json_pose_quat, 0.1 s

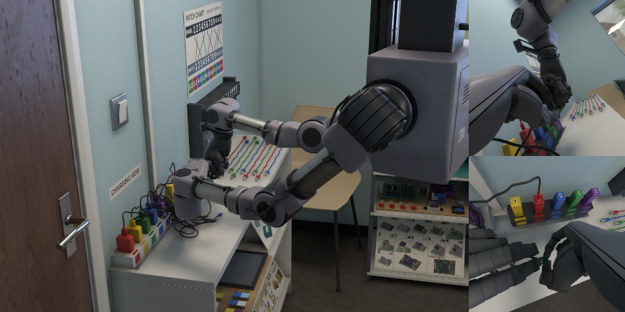R 658 -127 109, -39 37 -84, 78 -35 -51, 1, tips 15 34 108, 22 55 110, 5 44 65, -12 42 58, -28 40 52. L 658 -92 133, 29 -81 -51, -33 42 -85, 23, tips 21 -28 125, 22 -66 125, 5 -66 125, -11 -33 67, -26 -32 61. Base. Camera -317 1222 785, 52 -78 -34, -84 -55 -3
{"right": {"position": [0.658, -0.127, 0.109], "rotation": [0.272, -0.817, -0.503, 0.070], "gripper": 0.001, "thumb": [0.015, 0.034, 0.108], "index": [0.022, 0.055, 0.110], "middle": [0.005, 0.044, 0.065], "ring": [-0.012, 0.042, 0.058], "little": [-0.028, 0.040, 0.052]}, "left": {"position": [0.658, -0.092, 0.133], "rotation": [0.045, -0.223, 0.841, -0.491], "gripper": 0.023, "thumb": [0.021, -0.028, 0.125], "index": [0.022, -0.066, 0.125], "middle": [0.005, -0.066, 0.125], "ring": [-0.011, -0.033, 0.067], "little": [-0.026, -0.032, 0.061]}, "base": [0.000, 0.000, 0.000]}

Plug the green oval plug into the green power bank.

{"right": {"gripper": 0.000, "thumb": [0.016, 0.038, 0.106], "index": [0.021, 0.052, 0.108], "ring": [-0.011, 0.041, 0.058], "little": [-0.027, 0.039, 0.052]}, "left": {"position": [0.659, -0.095, 0.130], "thumb": [0.021, -0.027, 0.125], "middle": [0.005, -0.066, 0.126], "little": [-0.026, -0.033, 0.060]}}
